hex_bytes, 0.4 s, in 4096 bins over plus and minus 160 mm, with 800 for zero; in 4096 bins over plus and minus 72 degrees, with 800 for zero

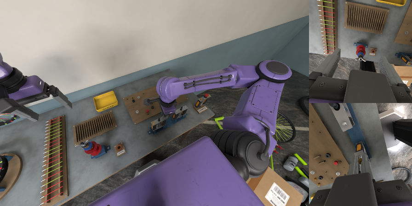R 53 486 264, 0 100 -1, 28 -1 -96, 9. L -357 307 186, 0 100 0, 89 0 45, 94. Base. Head -27 55. Camera 619, 0 82 58, 100 0 0

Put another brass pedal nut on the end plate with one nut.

80080083B800800800FF0800800800800800800000800800800800800
